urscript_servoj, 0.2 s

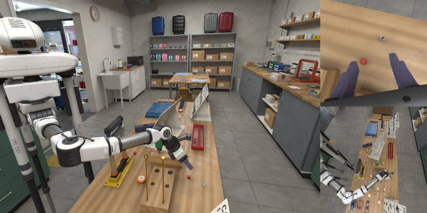R joints -10 87 -93 80 -109 57 22, 672 566 128, 23 50 -84, 95 -31 7, 52. Torso joints 681. Base. Camera 1182 107 685, -80 48 -35, 53 85 -3
servoj([-0.1696, 1.5115, -1.6229, 1.4032, -1.8962, 0.9908, 0.3873])
rq_move(134)
set_torso([0.681])
set_base([0.000, 0.000, 0.0000])

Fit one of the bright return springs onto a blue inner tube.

servoj([-0.2360, 1.4438, -1.6449, 1.2724, -2.0068, 0.8922, 0.4990])
set_base([0.000, 0.000, 0.0001])
